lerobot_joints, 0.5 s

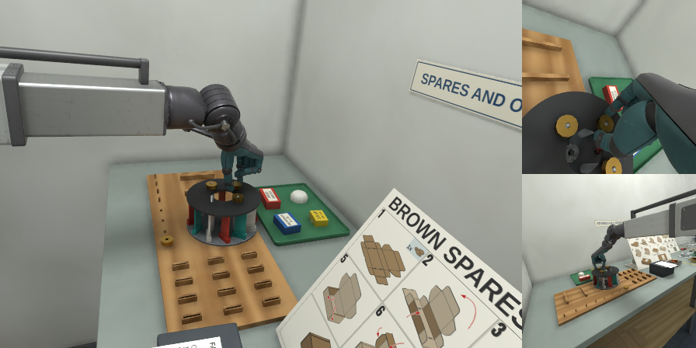R joints 4 86 171 24 -58 -44, 782 30 959, -1 -1 -100, 84 54 -1, 9, tips 16 28 122, 15 69 123, 6 37 87, -9 32 78, -18 32 70. Torso joints 705. Base. Camera 439 -605 1335, 49 76 -43, 86 -50 9
{"j1.pos": 3.6, "j2.pos": 86.1, "j3.pos": 171.4, "j4.pos": 24.4, "j5.pos": -57.7, "j6.pos": -44.5, "grip.pos": 10, "thumb_x.pos": 15.5, "thumb_y.pos": 28.4, "thumb_z.pos": 122.3, "index_x.pos": 15.1, "index_y.pos": 68.6, "index_z.pos": 122.5, "middle_x.pos": 5.9, "middle_y.pos": 36.6, "middle_z.pos": 86.6, "ring_x.pos": -8.7, "ring_y.pos": 31.6, "ring_z.pos": 78.4, "little_x.pos": -18.3, "little_y.pos": 31.9, "little_z.pos": 70.1, "t1.pos": 705.2, "forward.pos": 0.0, "left.pos": 0.0, "turn_left.pos": 0.0}

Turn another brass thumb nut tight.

{"j1.pos": -4.3, "j2.pos": 85.9, "j3.pos": 146.8, "j4.pos": -15.9, "j5.pos": -52.2, "j6.pos": 27.4, "grip.pos": 9, "thumb_x.pos": 15.5, "thumb_y.pos": 29.0, "thumb_z.pos": 121.9, "index_x.pos": 15.1, "index_y.pos": 67.6, "index_z.pos": 122.5, "middle_x.pos": 5.8, "middle_y.pos": 36.7, "middle_z.pos": 86.8, "ring_x.pos": -8.8, "ring_y.pos": 30.8, "ring_z.pos": 78.3, "little_x.pos": -18.1, "little_y.pos": 32.0, "little_z.pos": 70.6, "t1.pos": 705.2, "forward.pos": 0.0, "left.pos": 0.0, "turn_left.pos": 0.0}
